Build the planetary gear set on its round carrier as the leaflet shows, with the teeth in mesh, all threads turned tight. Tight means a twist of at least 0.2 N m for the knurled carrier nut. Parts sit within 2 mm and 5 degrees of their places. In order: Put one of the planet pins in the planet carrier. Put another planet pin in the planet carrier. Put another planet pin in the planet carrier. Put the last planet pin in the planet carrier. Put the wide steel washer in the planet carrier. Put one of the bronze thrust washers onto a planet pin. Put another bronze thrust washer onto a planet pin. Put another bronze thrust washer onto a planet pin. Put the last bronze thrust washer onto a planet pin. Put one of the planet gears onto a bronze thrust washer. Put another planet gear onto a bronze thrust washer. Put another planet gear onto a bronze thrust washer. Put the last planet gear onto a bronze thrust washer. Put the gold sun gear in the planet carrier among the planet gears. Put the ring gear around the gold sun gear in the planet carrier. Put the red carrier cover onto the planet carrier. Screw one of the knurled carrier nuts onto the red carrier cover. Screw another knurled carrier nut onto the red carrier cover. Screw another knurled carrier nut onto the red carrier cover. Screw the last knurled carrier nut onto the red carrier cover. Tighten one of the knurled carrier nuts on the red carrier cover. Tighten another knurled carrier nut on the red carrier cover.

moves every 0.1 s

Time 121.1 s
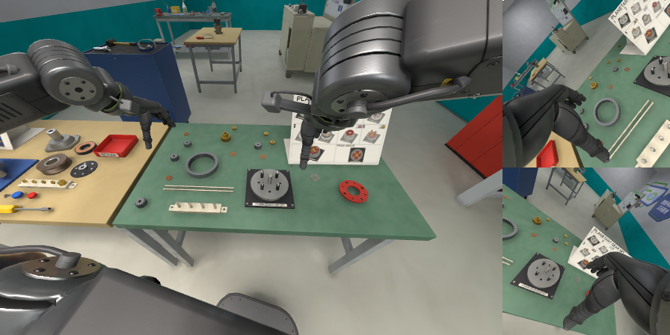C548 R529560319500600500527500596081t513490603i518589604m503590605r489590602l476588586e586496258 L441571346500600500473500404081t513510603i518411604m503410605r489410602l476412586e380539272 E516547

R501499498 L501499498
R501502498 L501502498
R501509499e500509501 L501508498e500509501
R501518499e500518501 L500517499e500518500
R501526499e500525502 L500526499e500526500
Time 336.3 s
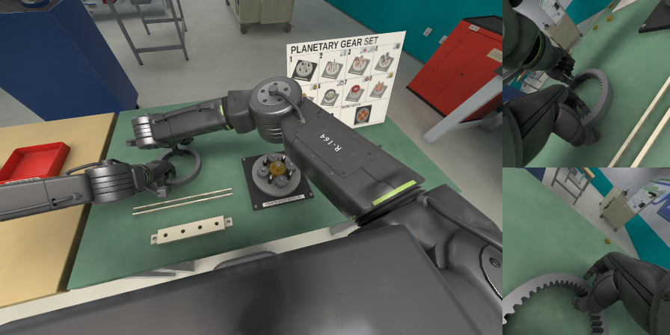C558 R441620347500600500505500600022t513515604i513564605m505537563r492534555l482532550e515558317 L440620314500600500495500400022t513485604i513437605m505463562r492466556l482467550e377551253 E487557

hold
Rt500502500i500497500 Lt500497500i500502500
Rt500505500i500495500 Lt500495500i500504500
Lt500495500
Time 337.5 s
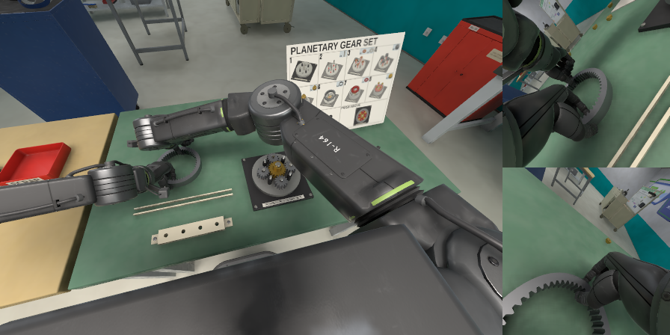C558 R441621347500600500505500600006t512525604i513551606m505537563r492534555l482532550e514558317 L440621314500600500495500400007t513475604i513447605m505464562r492466556l482467550e377552253 E487557

Rt500504500 Li500499500
Rt501506498i502491497m500500499 Lt500496500
Rt502518493i504479491m500500497r500500498l500501498 Lt499500500i500502500
Rt504528487i506469484l501500498 Lt501489496i502514496m500500499r500500498l500500499
Rt504529485i506469482m500500497r500500497 Lt502478490i504525490m500500497l501500498
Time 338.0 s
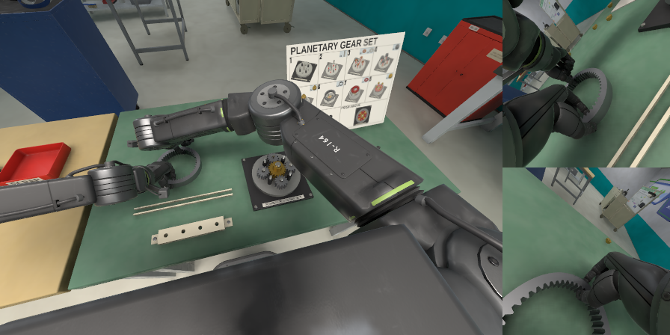C558 R441621347500600500505500600002t512528604i513549605m505537560r492534554l482533549e514558317 L440621314500600500495500400003t513472604i513448606m505464562r492466556l482467550e377552253 E487557

R501499498m500500497l501500498 Lt504470485i506530484r500500497
Ri506470483r500500498 Lm500500497l501500498
Rt504528486m500500497r500500498l500500498 Li506528484m500500497r500500498l501500498
Rr500500498l500500498 Lr500500498
Lm500500497r500500498l500500498
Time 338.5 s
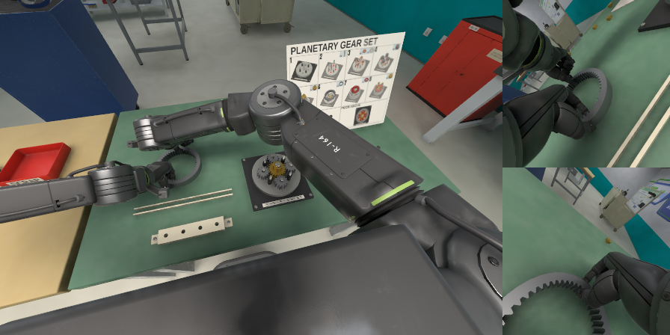C558 R441621347500600501505499600001t513529603i514549605m505537556r492533550l482533546e515558317 L440621314500600500495500400000t513470604i513451605m505463557r492466552l483467547e377552253 E487557

Rm500500498r500500498l500501498
Lt504471485m500500497r500500498l500500498
hold
Rm500500498r500501499l500501499
Lm500499498r500499498l500499498
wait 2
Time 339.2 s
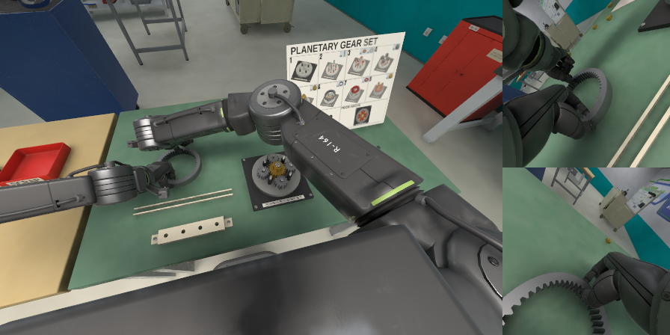C558 R441621347500600501505499600001t513529603i514549605m506537553r492534548l482534544e515558317 L440621314500600500495500400001t513470604i513451605m505462553r492466548l482466544e377552253 E487557

R501489499m500501499r500501499l500501499 L501489499
R501479499 L501478499r500499499l500499499
R501465499 L501465500
R502454498e499461499 L502455499500500500500
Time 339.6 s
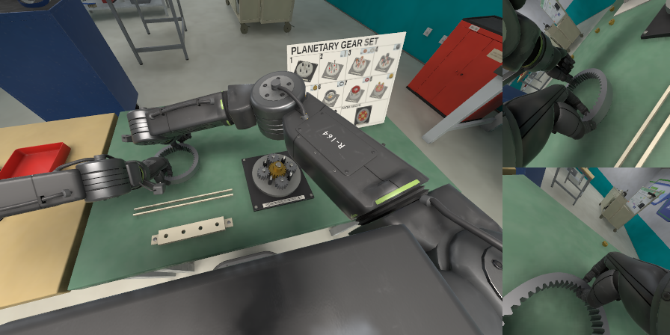C558 R441614347500600501505499600002t513529604i514549605m506538552r492535547l482535543e515555317 L440614313500600500495500400001t513470604i513451605m505462553r492465547l482465543e377550251 E487557

R502449498r499501499e498455496 L502450499
R502449498499500500500e498457494 L501450499i506527485r499499499
R501457498e498466493 L502457499
R501466499e499475494 L501466499
